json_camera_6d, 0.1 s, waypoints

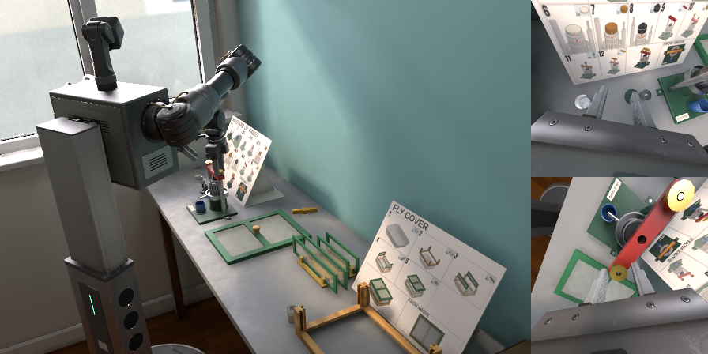R -180 -25 2045, 8 91 41, 28 -42 87, 41. L -318 -92 2345, 72 63 28, -1 41 -91, 40. Base. Camera 1002, -7 -91 -41
{"right": {"position": [-0.180, -0.025, 2.045], "rotation": [-0.957, -0.049, 0.286, 0.280, -0.416, 0.865], "gripper": 0.041}, "left": {"position": [-0.318, -0.092, 2.345], "rotation": [0.690, -0.658, -0.302, -0.008, 0.410, -0.912], "gripper": 0.040}, "base": [0.000, 0.000, 0.000]}

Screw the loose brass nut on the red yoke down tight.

{"right": {"position": [-0.181, -0.025, 2.046], "rotation": [-0.997, 0.078, 0.013, -0.020, -0.412, 0.911], "gripper": 0.041}, "left": {"position": [-0.317, -0.092, 2.344], "rotation": [0.694, -0.650, -0.309, -0.019, 0.412, -0.911], "gripper": 0.040}, "base": [0.000, 0.000, 0.000]}
